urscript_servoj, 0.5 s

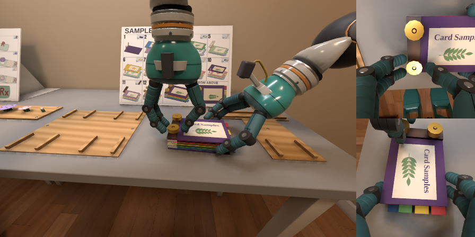R joints 66 72 -70 117 -81 37 -129, 418 -105 26, 11 67 -73, 99 -9 7, 87, tips 0 -53 146, 12 52 147, -12 50 147. L joints 94 33 -76 100 87 -86 163, 408 -8 52, 0 0 -100, -23 -97 0, 27, tips 0 23 145, 12 -21 147, -12 -22 146. Torso joints 472. Base. Head -3 30. Camera 198 -5 188, 87 -4 -50, -5 -100 0
servoj([1.1527, 1.2550, -1.2253, 2.0391, -1.4056, 0.6416, -2.2558]) # right
rq_move(79) # right
set_thumb([0.000, -0.053, 0.146]) # right
set_index([0.012, 0.052, 0.147]) # right
set_middle([-0.012, 0.050, 0.147]) # right
servoj([1.6365, 0.5780, -1.3222, 1.7455, 1.5138, -1.5092, 2.8432]) # left
rq_move(201) # left
set_thumb([0.000, 0.023, 0.145]) # left
set_index([0.012, -0.021, 0.147]) # left
set_middle([-0.012, -0.022, 0.146]) # left
set_torso([0.472])
set_base([0.000, 0.000, 0.0000])
set_head([-0.0518, 0.5224])

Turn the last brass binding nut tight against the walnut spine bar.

servoj([1.1531, 1.2539, -1.2257, 2.0385, -1.4058, 0.6420, -2.2556]) # right
rq_move(109) # right
set_thumb([0.000, -0.048, 0.146]) # right
set_index([0.012, 0.047, 0.147]) # right
set_middle([-0.012, 0.046, 0.147]) # right
servoj([1.6345, 0.5736, -1.3207, 1.7427, 1.5104, -1.5153, 2.9496]) # left
rq_move(228) # left
set_thumb([0.000, 0.014, 0.145]) # left
set_index([0.012, -0.016, 0.147]) # left
set_middle([-0.012, -0.013, 0.146]) # left
